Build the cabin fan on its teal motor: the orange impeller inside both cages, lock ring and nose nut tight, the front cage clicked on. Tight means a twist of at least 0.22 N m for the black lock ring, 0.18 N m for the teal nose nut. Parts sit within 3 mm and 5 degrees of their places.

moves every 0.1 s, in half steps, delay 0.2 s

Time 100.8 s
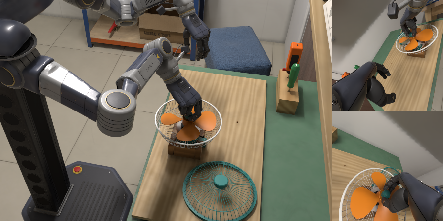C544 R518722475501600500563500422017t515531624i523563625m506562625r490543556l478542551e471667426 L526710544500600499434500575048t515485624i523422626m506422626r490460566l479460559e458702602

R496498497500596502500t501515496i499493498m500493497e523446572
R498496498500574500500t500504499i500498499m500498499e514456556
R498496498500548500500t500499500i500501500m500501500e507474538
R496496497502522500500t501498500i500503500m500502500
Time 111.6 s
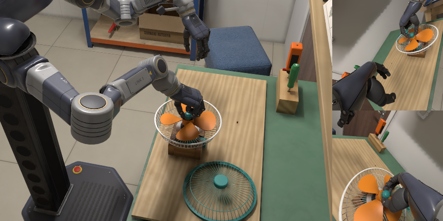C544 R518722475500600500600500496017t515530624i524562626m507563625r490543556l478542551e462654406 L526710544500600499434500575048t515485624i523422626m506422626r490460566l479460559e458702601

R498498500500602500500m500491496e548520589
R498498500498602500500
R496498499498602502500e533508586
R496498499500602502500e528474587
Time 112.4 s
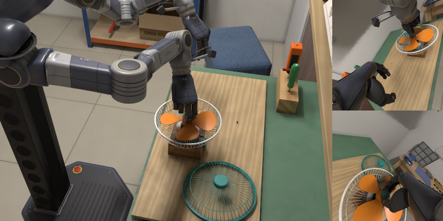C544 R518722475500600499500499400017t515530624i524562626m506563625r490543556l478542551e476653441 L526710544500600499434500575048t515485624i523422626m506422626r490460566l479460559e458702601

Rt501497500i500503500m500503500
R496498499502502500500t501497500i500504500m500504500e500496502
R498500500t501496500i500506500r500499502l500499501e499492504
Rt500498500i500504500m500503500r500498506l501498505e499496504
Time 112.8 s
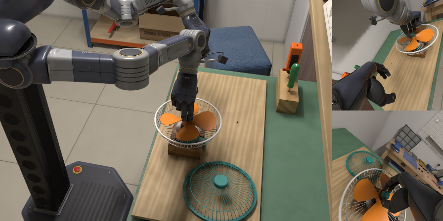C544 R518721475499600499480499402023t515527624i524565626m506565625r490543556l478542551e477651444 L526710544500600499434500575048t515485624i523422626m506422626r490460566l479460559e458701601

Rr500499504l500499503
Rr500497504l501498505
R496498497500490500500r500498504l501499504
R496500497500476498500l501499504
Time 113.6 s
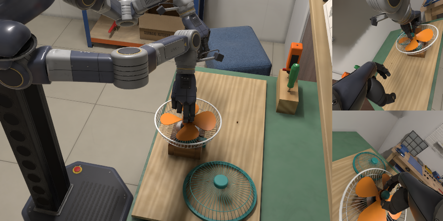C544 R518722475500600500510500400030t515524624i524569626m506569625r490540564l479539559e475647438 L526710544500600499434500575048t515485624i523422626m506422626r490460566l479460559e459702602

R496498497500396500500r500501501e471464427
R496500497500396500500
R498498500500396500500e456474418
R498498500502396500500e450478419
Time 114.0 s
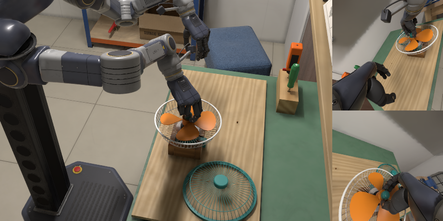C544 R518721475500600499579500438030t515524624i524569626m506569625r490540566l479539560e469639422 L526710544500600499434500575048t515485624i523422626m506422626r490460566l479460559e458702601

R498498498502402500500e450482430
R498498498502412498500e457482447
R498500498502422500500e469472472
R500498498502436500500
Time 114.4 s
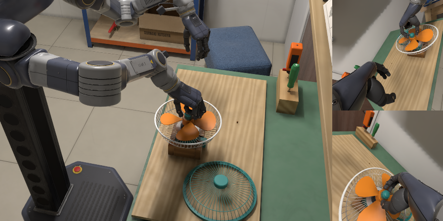C544 R518722475499600499599501510030t515524624i524569626m506569625r490540566l479539560e459634407 L526710543500600499434500575048t515485624i523422626m506422626r490460566l479460559e458702601

R502496498502448498500
R502498498502454498500
R500500498500454500500e488560465
R498498500500448500500e486608457
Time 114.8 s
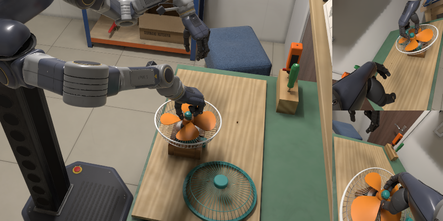C544 R518722475500600499584500555030t515524624i524569626m506569625r490540566l479539560e456633403 L526710544500600499434500575048t515485624i523422626m506422626r490460566l479460559e458702601

R498498498500442500500e488630467
R498498498500438500500e492624488
R498500500500430500500e507608516
R498500500500416500500
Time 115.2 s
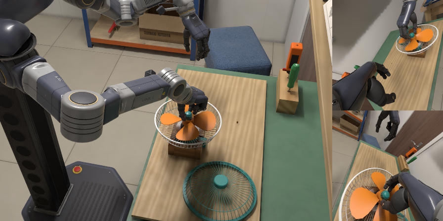C544 R518721475500600500555500583030t515524624i524569626m506569625r490540566l479539560e453658397 L526710543500600499434500575048t515485624i523422626m506422626r490460566l479460559e458702601

R496502499500402500500t500505500i500494500m500495500
R498500502500396500500
R498498502500406500500t500505500i500493500m500495500e558490580
R498498502498444498500t500505500m500496500
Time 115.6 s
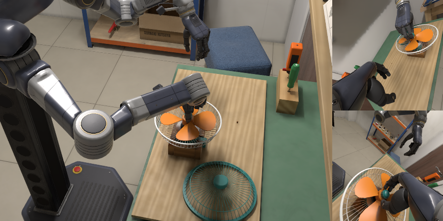C544 R518722474500600501492499600025t515527624i524566626m506567625r490540566l479539560e462668409 L526710543500600500434500575048t515485624i523422626m506422626r490460566l479460559e458702601

R498498500498484498500t500504499i499497499m500499500r500500499
R496498497498514500500t501508498i499496499m500498499r500500497l500500497
R496498497498540500500i499496498l501500497
R498500498498570500500t501510498i499494499m500496499r500500497e460504444
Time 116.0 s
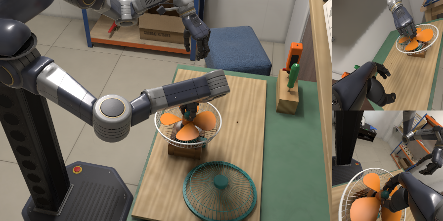C544 R518721475500600501461499592020t515528625i524563626m506563625r490540566l479539560e465667413 L526710544500600499434500575048t515485624i523422626m506422626r490460566l479460559e458702601

R498498498500590500500i499494498r500500497l501501497
R498498498500592498500t502509498e450486440
R498498500500588498500r500500497l500500498e462456452
R498498500500578498500r500500497l500500498
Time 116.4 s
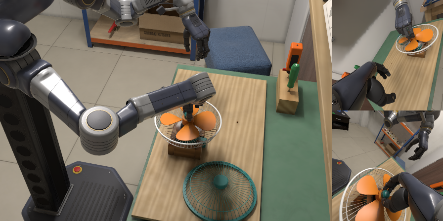C544 R518721475500600500515500599018t514530625i524563626m506563625r490540562l479540556e455666400 L526710543500600499434500575048t515485624i523422626m506422626r490460566l479460559e458702601

R498498500502566500500e489446484
R498498500502560500500
R498498500500558500500r500501498l500501499e510430510
R498498500500558500500
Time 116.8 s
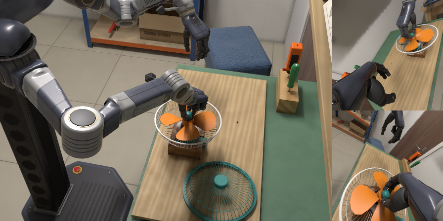C544 R518722475500600500565500576018t514529625i524563626m506563625r490540559l479540553e452654396 L526710543500600499434500575048t515485624i523422626m506422626r490460566l479460559e458702601

R498498500500560500500
R498498500500564500500r499501499l500501499
R498498500500574500500e532506535
R498498500500586500500
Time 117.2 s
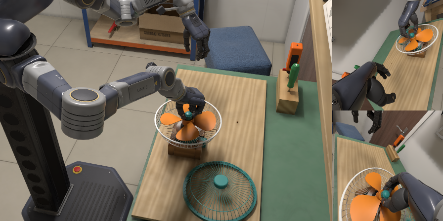C544 R518722475500600500592500540018t514529625i524563626m506563625r490541557l478541552e456646400 L526710544500600499434500575048t515485624i523422626m506422626r490460566l479460559e458702601

R498498500500596498500e551514563
R500498500500600498500
R498498498500602500500t505509498i499495499m500496498r500501500e551516583
R498498498500602500500
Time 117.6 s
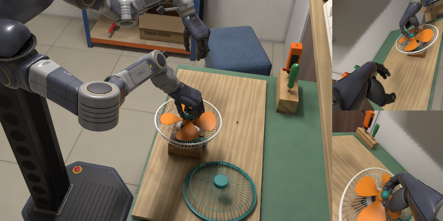C544 R518722475500600500597500475019t512529624i524562625m506563626r490542557l478542552e466650412 L526710543500600499434500575048t515485624i523422626m506422626r490460566l479460559e458702601

R498498498500602502500t507509498i499498500m500494498e539528585
R496498497500602502500
R494500497498602502500e524512580
R493500497498600502500t503507498m499494497e519480581 Le500500498
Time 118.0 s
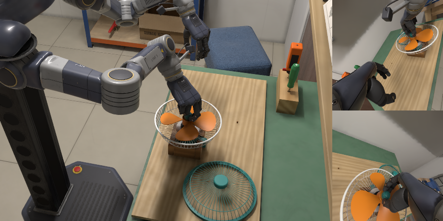C544 R519721475500600501552501414018t513529624i524560625m507565626r490543557l478542552e474655430 L526710544500600499434500575048t515485624i523422626m506422626r490460566l479460559e458702601

R494498497498580500500t500503499m500498499e511482561
R496498499500554498500t499500500i500499500m500501500e505494538 Le502498498
R496498497500528500500t500498500i500501499m500502500
R494498497t501497500i500503500m500503500
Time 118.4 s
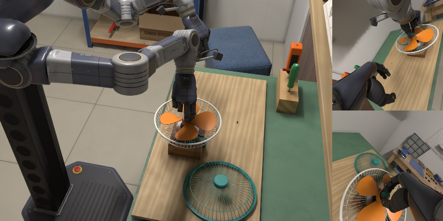C544 R518721475500600500488500401019t514529624i524561626m506565626r490543557l478542552e477652443 L526710544500600499434500575048t515485624i523422626m506422626r490460566l479460559e458702601

Rt501496500i500504500m500504500
Rt501496500i500508500r500500502l500499501
R498500500t501498500r500497504l501498505
Rt500501500i500503500m500499499r500498506l500499504
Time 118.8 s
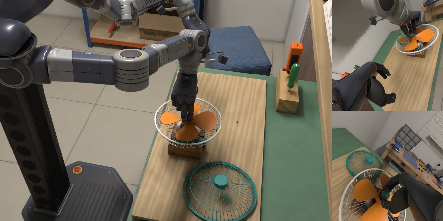C544 R518721475500600499480499402026t514525624i524564626m507569626r490543557l478542552e477652444 L526710543500600499434500575048t515485624i523422626m506422626r490460566l479460559e458702601

R498500498500492500500t500499500i500501500m500500499r500500504l500499502
R498498498500482500500t500499500r500500504l500500502
R498498498502456498500t500499500r500500502e496478477
R498498498502428498500r500499503
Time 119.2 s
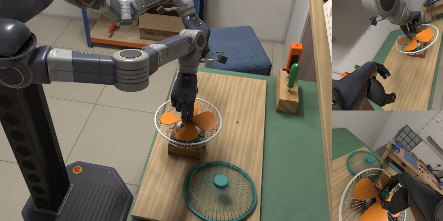C544 R518722475499600499484499401030t515524624i524569625m507569625r490541562l478540556e476652443 L526710544500600499434500575048t515485624i523422626m506422626r490460566l479460559e458702601

R496498497500412500500r500500502l501500502
R496498497500410500500e484466446
R496500497500410500500
R498498500500410500500t500501500l500499501e473470436
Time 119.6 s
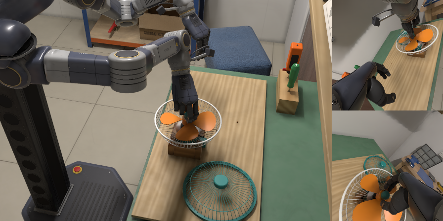C544 R518721475500600500539500408032t515523624i524570625m507570625r490540566l478540558e474645432 L526710544500600499434500575048t515485624i523422626m506422626r490460566l479460559e458702601

R498498500500426500500
R496498499500448498500t500502500i499498500m500499500
R496498499500468498500t500510500i499490500m500490500
R498498498502484500500t500512500i500488500m500488500
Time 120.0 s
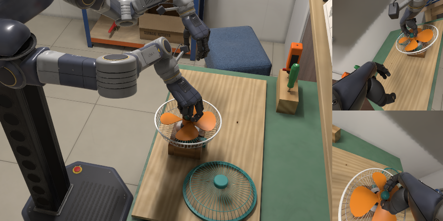C544 R518721475500600499585500447031t515524624i524570625m507570625r490540566l478539559e469640420 L526710543500600499434500575048t515485624i523422626m506422626r490460566l479460559e458702601

Rt501506499i500497499m500498499
R498500498500502500500t502515495i499496498m499497497r500500498l501501498
R498500500500504500500t503527489i498492496m499492495r500500497
R498500498500504500500t503529487i498488495m499488494l501501497
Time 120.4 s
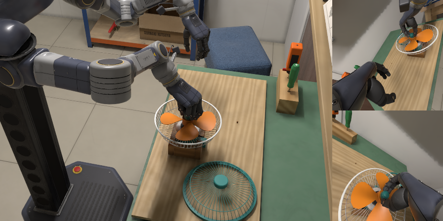C544 R518721475500600500590500457020t515528625i524563626m507564625r490540566l478539559e468640418 L526710544500600499434500575048t515485624i523422626m506422626r490460566l479460559e458702601

R498498498500504500500t503528488i498484494m499485494r500500497e503498507
R498498498500506498500r500500497l500500498e503496507
Ri497485495l500500498
Rr500500497l500500498
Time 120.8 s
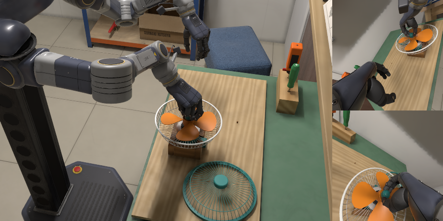C544 R518722475500600500589500454016t515532624i524562625m506564624r490540562l479540556e468640419 L526710544500600499434500575048t515485624i523422626m506422626r490460566l479460559e458702601

hold
Ri498486495r500501497l500501498
hold
R496498497500516500500
R498498498500538500500r500501498l500501498
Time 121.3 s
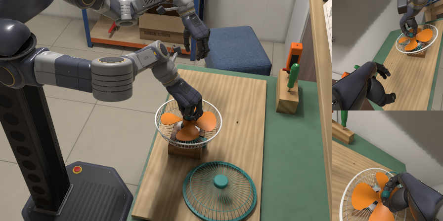C544 R518721475500600500588500453016t515532624i524562625m505563625r490541558l478541553e468640419 L526710544500600499434500575048t515485624i523422626m506422626r490460566l479460559e458702601

R498498500500550500500e520512543
R496498499500552500500
R496498497500552500500t508528489r499501499
R496498497500552500500
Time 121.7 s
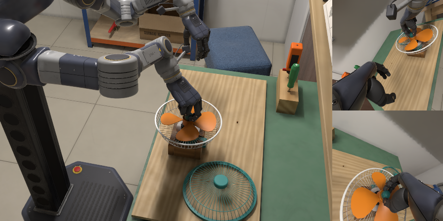C544 R518722475500600500568500427015t510532623i524561625m505564625r490542556l478542551e472642427 L526710544500600499434500575048t515485624i523422626m506422626r490460566l479460559e458702601

R496498497500552500500e515516541
R496498497500552500500t514528489i497489496r500501500
R494498497500554500500
R494498499500552502500t517528489m500485493
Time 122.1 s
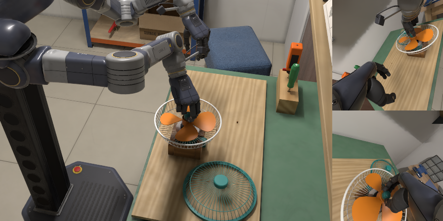C544 R518722475501600500534500406014t506533623i524559624m506564625r490543556l478542551e475646435 L526710544500600499434500575048t515485624i523422626m506422626r490460566l479460559e458702601

R494498499500536502500e505512525
R494498497502516500500t519528488m500484493
Rt520529488
Rt521529488
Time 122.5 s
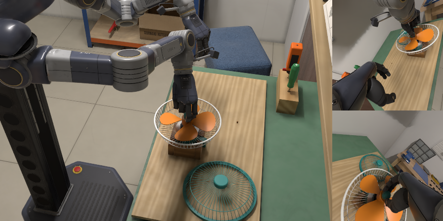C544 R518722475500600500509500400013t505533623i524558624m507564625r490543556l478542551e476649439 L526710544500600499434500575048t515485624i523422626m506422626r490460566l479460559e458702601

R496498497500500500500
Rt523529487
hold
hold
hold
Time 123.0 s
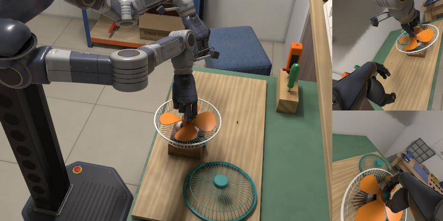C544 R518722475500600500509500400014t506533623i524559624m507564625r490543556l478542551e476649439 L526710544500600499434500575048t515485624i523422626m506422626r490460566l479460559e458702601

R496498497500500500500t522530487i497489495m498483492
hold
hold
hold
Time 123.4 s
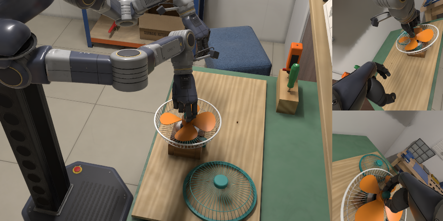C544 R518722475500600499510499400014t508532623i524559624m507564625r490543556l478542551e476649439 L526710544500600499434500575048t515485624i523422626m506422626r490460566l479460559e458702601

R496498497500504500500t513519494i498493498m499489496
R496494497500506500500t502503500i499499500m500498500
R496480497t500499500i500501500m500501500
R497464493t501500500
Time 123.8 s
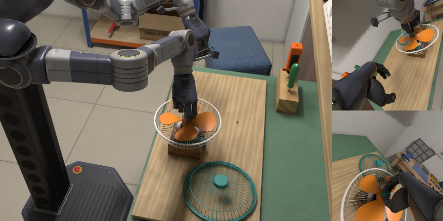C544 R518721475500600499508499400015t507532623i525559624m507565625r490543556l478542551e476649440 L526710544500600499434500575048t515485624i523422626m506422626r490460566l479460559e458702601

R503460482502488498500t501500499i500501499m500501499
R510474471502476500500t502493500i500507500m500507500r500498502l500499502
R516488460500468500500t504484501i500517501m500515500r500497504l500499503
R521496455500464500500t505479501i499522501m500519500r500498507l501498506e484480454
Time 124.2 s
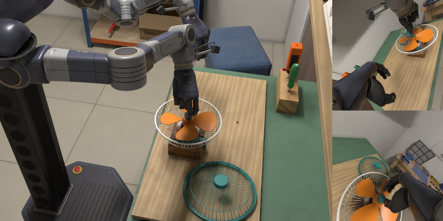C544 R519715471500600500516500401020t508530623i525562624m507567625r490543556l478542551e475645435 L525710544500600499434501575048t515485624i523422626m506422626r490460566l479460559e458702601

R521500453500462500500t504485501m500512500l501499504e481480452
R519498453500462500500t503492500r500500504l500500503e479482451
R517500454500462498500r500500502l500500502
R517502454500462498500r500500502
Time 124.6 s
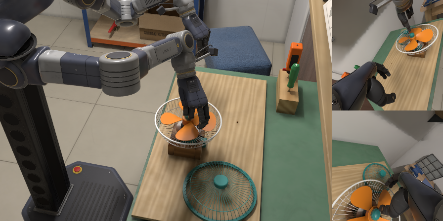C544 R525714461499600500543500410059t514510624i524583625m507584625r490540563l478540557e471641424 L526710544500600499434500575048t515485624i523422626m506422626r490460566l479460559e458702601

R517508452500464500500r500500502
R519510453500464500500l501500501
R519514455500462500500e472498456
R519518455500462498500
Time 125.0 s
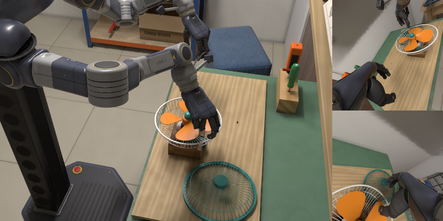C544 R529716451500600500567500426060t515510624i524584625m507584625r490540566l478540558e465640413 L526710544500600499434500575048t515485624i523422626m506422626r490460566l479460559e458702601

R519522455500464498500l500499501
R517526454502464500500
R519530455500464500500
R519534455500464498500e473518469
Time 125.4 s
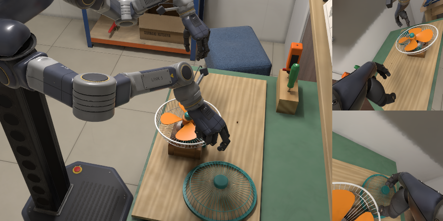C544 R534721442499600500586500449060t515509624i524584625m507584625r490540566l479539559e458642403 L526710543500600499434500575048t515485624i523422626m506422626r490460566l479460559e458702601

R519536455500462498500
R519536455500462500500
R516534460500466500500
R513530464500470498500
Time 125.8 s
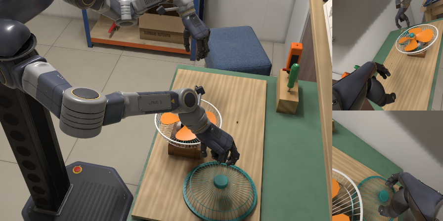C544 R539729432499600500597500475060t515509624i524584625m507584625r490540566l478539560e453647397 L526710543500600499434500575048t515485624i523422626m506422626r490460566l479460559e458702601

R509522473500476498500
R505514483500484500500
R501504492500492500500e500506500
R498500498e504500503
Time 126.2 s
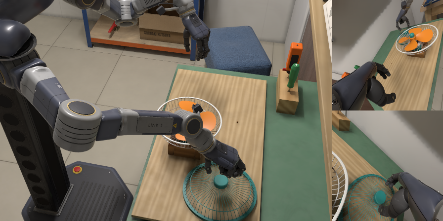C544 R542735426500600500600500494060t515509624i524584625m507584625r490540566l478539560e451652394 L526710543500600499434500575048t515485624i523422626m506422626r490460566l479460559e458702601

Re504500503
hold
hold
hold
R498510502
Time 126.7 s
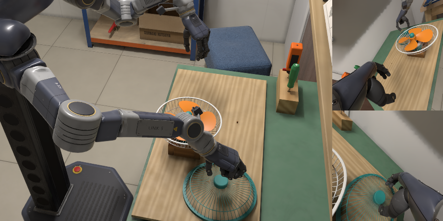C544 R542735425500600500600500494060t515509624i524584625m507584625r490540566l478539560e451652394 L526710543500600499434500575048t515485624i523422626m506422626r490460566l479460559e458702601

R498522502
R498530500
R498534500t500505500i500495500m500496500
R498528500t500513500i500487500m500488500
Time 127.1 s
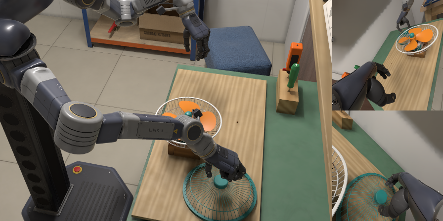C544 R542739425500600500600500494060t515509624i524584625m507584625r490540566l478539560e451655395 L526710543500600499434500575048t515485624i523422626m506422626r490460566l479460559e458702601

R498520502e503512505
R498510500t500511500i500488500m500488500e505504505
Rt501499500i500499500m500498500e502502502
Rt502514497i499495499m499496498r500500499l500501499
